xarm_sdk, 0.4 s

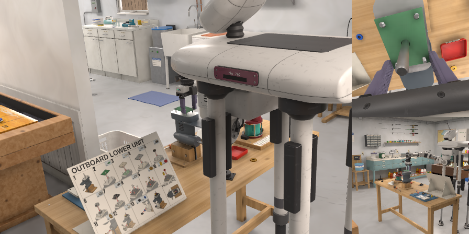R 718 -289 270, 0 0 -100, 7 -100 0, 64. Base. Camera -610 892 858, 73 -60 -33, -65 -75 -7
arm.set_servo_cartesian([717.7, -288.5, 270.5, 179.7, -0.1, 3.8])
arm.set_gripper_position(491)
base.move(0.0, 0.0, 0.0)

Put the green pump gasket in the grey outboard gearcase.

arm.set_servo_cartesian([716.3, -288.7, 256.8, 179.7, -0.1, 3.8])
arm.set_gripper_position(576)
base.move(-0.1, -0.2, 0.0)
